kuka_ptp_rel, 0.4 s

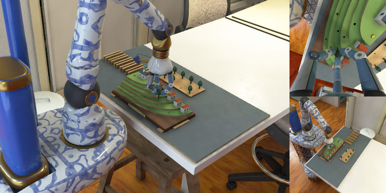R joints -1 5 -2 129 0 45 -1, 385 -8 92, 1 0 -100, 100 0 1, 14, tips 0 -15 146, 12 7 146, -14 8 146. Torso joints 583. Base. Camera -459 -866 864, 56 62 -55, 76 -65 4

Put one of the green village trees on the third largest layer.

PTP_REL {A1 -0.17, A2 0.79, A3 0.00, A4 0.58, A5 -0.58, A6 -1.63, A7 0.57}
GRIP(0.2)
